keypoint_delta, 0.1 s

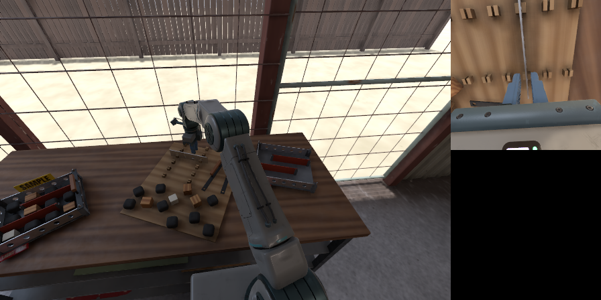R -153 615 674, 0 100 0, 28 0 96, 16. Base. Camera 1564, 0 68 74, 100 0 0

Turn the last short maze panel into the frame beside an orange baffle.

R500523500 B500500500
